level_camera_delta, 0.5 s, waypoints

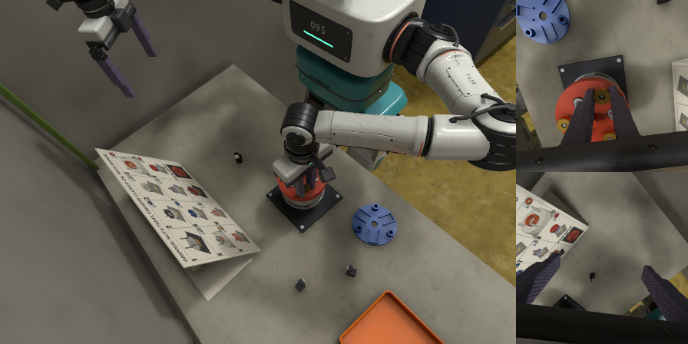R -381 504 606, 0 100 0, 23 0 97, 128. L 0 715 355, 0 100 0, -79 0 -61, 23. Base. Camera 866, -14 86 49, 99 16 0

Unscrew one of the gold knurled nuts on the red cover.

R500500500 L500500500500458500511
